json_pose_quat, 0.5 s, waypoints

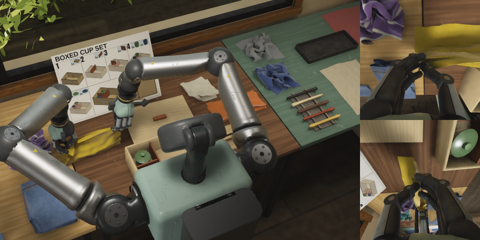R 523 69 151, -3 24 -97, -100 -1 2, 0, tips 0 -10 144, 23 -2 145, 0 7 148, -23 1 145. L 528 279 126, 1 2 -100, -12 -99 -2, 0, tips 0 8 145, 23 3 145, 0 -9 149, -23 1 145. Base. Camera -522 378 1554, 55 -30 -78, -42 -91 5
{"right": {"position": [0.523, 0.069, 0.151], "rotation": [0.077, -0.704, 0.699, 0.095], "gripper": 0.000, "thumb": [0.000, -0.010, 0.144], "index": [0.023, -0.002, 0.145], "middle": [0.000, 0.007, 0.148], "ring": [-0.023, 0.001, 0.145]}, "left": {"position": [0.528, 0.279, 0.126], "rotation": [0.009, -0.998, 0.059, -0.003], "gripper": 0.000, "thumb": [0.000, 0.008, 0.145], "index": [0.023, 0.003, 0.145], "middle": [0.000, -0.009, 0.149], "ring": [-0.023, 0.001, 0.145]}, "base": [0.000, 0.000, 0.000]}

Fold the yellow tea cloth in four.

{"right": {"position": [0.500, 0.069, 0.131], "rotation": [0.068, -0.705, 0.700, 0.087], "thumb": [0.000, -0.004, 0.142], "middle": [0.000, -0.001, 0.145], "ring": [-0.023, 0.001, 0.144]}, "left": {"position": [0.506, 0.278, 0.105], "thumb": [0.000, -0.001, 0.141], "index": [0.023, 0.003, 0.146], "middle": [0.000, 0.002, 0.145], "ring": [-0.023, 0.000, 0.145]}}
